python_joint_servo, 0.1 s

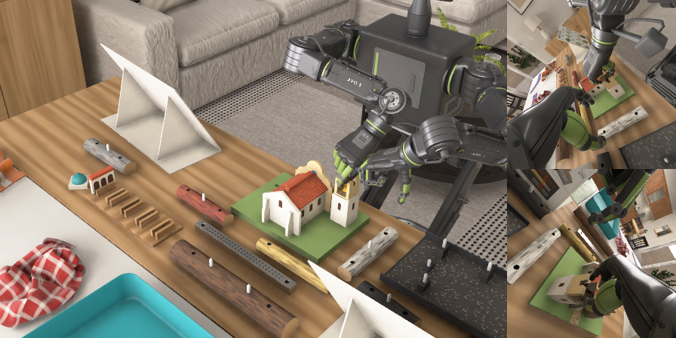R joints 104 -9 -95 85 67 -101 88, 479 101 910, 0 -28 -96, 100 -4 1, 22, tips 15 21 124, 15 73 125, 6 44 70, -10 41 61, -22 39 55. L joints 89 45 -62 71 113 -96 -58, 543 242 982, 1 0 -100, 0 100 0, 67, tips 15 -6 124, 23 -88 125, 7 -88 125, -10 -40 66, -21 -39 60. Torso joints 302. Base. Camera 1523 765 1789, -60 -56 -57, -69 73 0
right.servo_j([1.818, -0.158, -1.663, 1.484, 1.162, -1.765, 1.534])
right.gripper.move(0.022)
right.move_thumb(0.015, 0.021, 0.124)
right.move_index(0.015, 0.073, 0.125)
right.move_middle(0.006, 0.044, 0.070)
right.move_ring(-0.010, 0.041, 0.061)
right.move_little(-0.022, 0.039, 0.055)
left.servo_j([1.549, 0.791, -1.074, 1.243, 1.968, -1.680, -1.006])
left.gripper.move(0.067)
left.move_thumb(0.015, -0.006, 0.124)
left.move_index(0.023, -0.088, 0.125)
left.move_middle(0.007, -0.088, 0.125)
left.move_ring(-0.010, -0.040, 0.066)
left.move_little(-0.021, -0.039, 0.060)
torso.move(0.302)
base.move(0.000, 0.000, 0.000)

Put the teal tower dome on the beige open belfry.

right.move_thumb(0.015, 0.020, 0.124)
right.move_middle(0.006, 0.043, 0.073)
right.move_ring(-0.010, 0.042, 0.064)
right.move_little(-0.021, 0.040, 0.058)
left.servo_j([1.550, 0.790, -1.074, 1.242, 1.967, -1.680, -1.007])
left.move_thumb(0.015, -0.005, 0.124)
left.move_index(0.023, -0.087, 0.125)
left.move_middle(0.007, -0.089, 0.125)
left.move_little(-0.021, -0.039, 0.059)
